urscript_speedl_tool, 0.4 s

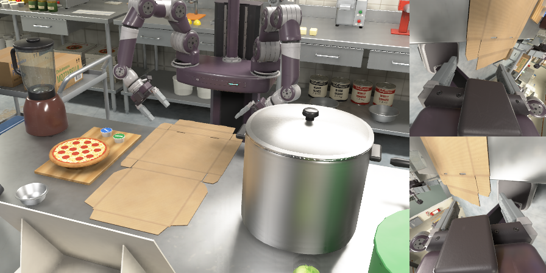R -186 760 1750, 67 70 -24, -66 71 23, 94. L 175 762 1624, -66 71 24, -68 -70 23, 94. Base. Camera 1681, 0 45 89, 100 -1 0

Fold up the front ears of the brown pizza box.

speedl(in_tool([0.003, 0.000, 0.041, 0.00, 0.00, 0.00]), a=5) # right
rq_move(0) # right
speedl(in_tool([0.002, 0.001, 0.039, 0.00, 0.00, 0.00]), a=5) # left
rq_move(0) # left
set_base([0.000, 0.000, 0.000])
